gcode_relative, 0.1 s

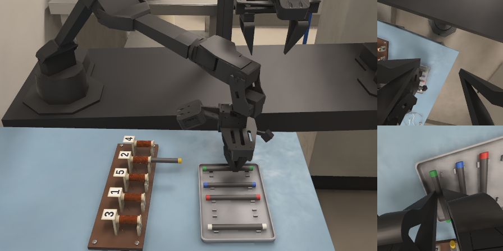R 416 -54 25, 0 -3 -100, 100 -4 0, 9. L 288 21 213, -1 -1 -100, -2 100 -1, 66. Camera 972 -167 529, -81 3 -59, 4 100 0

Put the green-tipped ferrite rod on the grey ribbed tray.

T1 G91 G1 X1.0 Y1.2 Z-2.3 A0.0 B0.0 C0.0 S5.9
